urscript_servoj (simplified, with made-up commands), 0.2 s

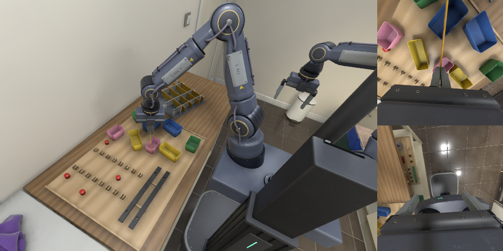R joints -43 25 12 99 -17 73 62, 304 52 284, 0 0 -100, 0 -100 0, 110. L joints 78 12 -39 110 23 44 -95, -61 550 115, 0 0 -100, 57 -82 0, 2. Torso joints 574. Base. Camera -503 248 695, 68 21 -70, 43 -89 15
right: servoj([-0.7505, 0.4396, 0.2143, 1.7362, -0.3024, 1.2827, 1.0899])
right: rq_move(0)
left: servoj([1.3596, 0.2071, -0.6744, 1.9217, 0.3988, 0.7696, -1.6500])
left: rq_move(250)
set_torso([0.574])
set_base([0.000, 0.000, 0.0000])

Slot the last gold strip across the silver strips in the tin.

left: servoj([1.1802, 0.1831, -0.6772, 1.9351, 0.3064, 0.7423, -1.2976])
left: rq_move(255)
set_base([0.000, 0.000, -0.0002])
